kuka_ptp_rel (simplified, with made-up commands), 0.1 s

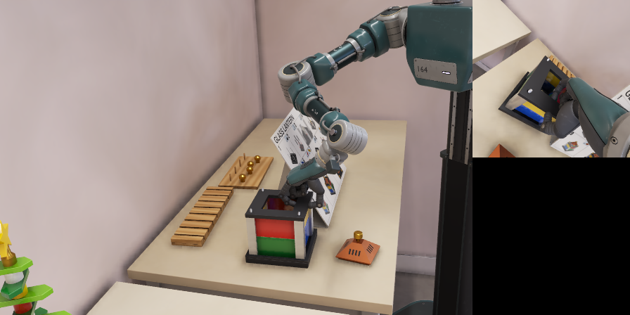R joints 71 14 -96 88 42 -106 123, 542 -16 126, -4 -9 -100, 66 -75 4, 17, tips 19 24 107, 19 68 108, 6 45 63, -10 43 56, -22 42 51. Torso joints 817. Base. Camera 1222 892 714, -45 -81 -36, -85 51 -9

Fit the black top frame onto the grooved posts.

GRIP(19.7)
SET_thumb({thumb_x -0.1, thumb_y -1.5, thumb_z -0.1})
